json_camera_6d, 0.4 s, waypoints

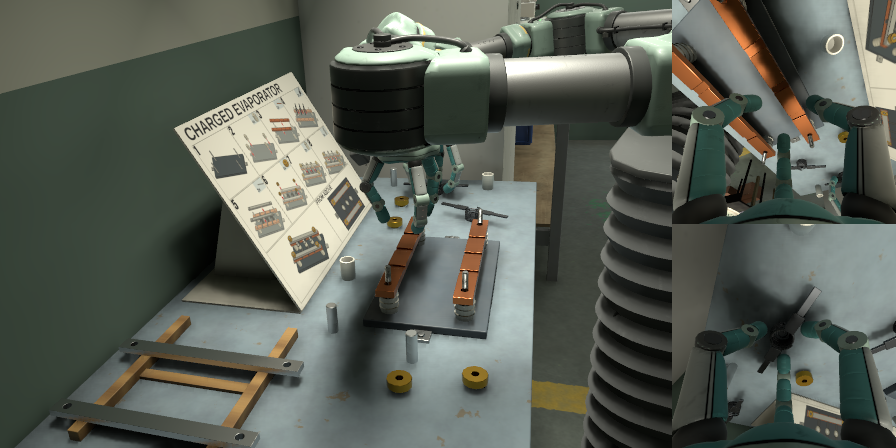R 202 -84 1211, 8 92 40, -30 40 -87, 45, tips 0 -30 146, 26 15 147, -26 15 146. L 107 -13 878, 9 92 38, -95 -4 32, 58, tips 0 37 146, 32 -18 146, -32 -19 146. Base. Camera 1289, -8 -92 -39
{"right": {"position": [0.202, -0.084, 1.211], "rotation": [0.950, 0.052, -0.308, -0.303, 0.399, -0.865], "gripper": 0.045, "thumb": [0.000, -0.030, 0.146], "index": [0.026, 0.015, 0.147], "middle": [-0.026, 0.015, 0.146]}, "left": {"position": [0.107, -0.013, 0.878], "rotation": [-0.310, 0.384, -0.870, -0.946, -0.037, 0.321], "gripper": 0.058, "thumb": [0.000, 0.037, 0.146], "index": [0.032, -0.018, 0.146], "middle": [-0.032, -0.019, 0.146]}, "base": [0.000, 0.000, 0.000]}

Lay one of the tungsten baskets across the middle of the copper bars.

{"right": {"position": [0.202, -0.084, 1.211], "rotation": [0.950, 0.052, -0.308, -0.303, 0.400, -0.865], "gripper": 0.043, "thumb": [0.000, -0.028, 0.146], "index": [0.024, 0.014, 0.147], "middle": [-0.024, 0.014, 0.146]}, "left": {"position": [0.106, -0.019, 0.875], "rotation": [-0.310, 0.384, -0.870, -0.946, -0.036, 0.321], "gripper": 0.057, "thumb": [0.000, 0.037, 0.146], "index": [0.032, -0.019, 0.146], "middle": [-0.032, -0.019, 0.146]}, "base": [0.000, 0.000, 0.000]}
